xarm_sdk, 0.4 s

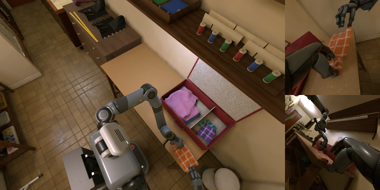R 443 -335 25, 33 75 -57, 22 52 82, 44, tips 17 16 123, 26 77 125, 6 77 125, -13 40 66. L 457 -127 22, 1 -5 -100, -62 78 -5, 44, tips 17 -16 124, 26 -77 125, 6 -77 124, -13 -41 67. Base. Camera 132 -132 1218, 24 40 -88, 86 -51 0
right.set_servo_cartesian([442.6, -335.0, 24.5, 124.6, 0.2, 156.5])
right.set_gripper_position(391)
right.move_thumb(16.8, 16.5, 123.3)
right.move_index(26.3, 77.2, 124.7)
right.move_middle(5.6, 77.0, 124.7)
right.move_ring(-13.1, 39.8, 66.1)
left.set_servo_cartesian([457.4, -126.8, 22.4, -177.1, -1.3, -141.6])
left.set_gripper_position(389)
left.move_thumb(16.8, -16.2, 123.7)
left.move_index(26.2, -76.6, 124.6)
left.move_middle(5.6, -76.8, 124.2)
left.move_ring(-13.1, -40.5, 66.7)
base.move(0.0, 0.0, 0.0)

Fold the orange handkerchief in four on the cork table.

right.set_servo_cartesian([444.3, -336.5, 24.7, 124.5, 0.3, 157.3])
right.set_gripper_position(397)
right.move_thumb(17.1, 16.3, 124.0)
right.move_index(26.2, 77.3, 124.7)
right.move_middle(5.6, 77.6, 124.6)
right.move_ring(-13.4, 39.7, 65.9)
left.set_servo_cartesian([456.1, -124.8, 23.4, -176.3, -1.0, -141.6])
left.set_gripper_position(392)
left.move_thumb(17.0, -16.3, 123.7)
left.move_index(26.0, -77.1, 125.2)
left.move_ring(-13.2, -40.5, 66.8)
base.move(0.0, -0.1, 0.0)
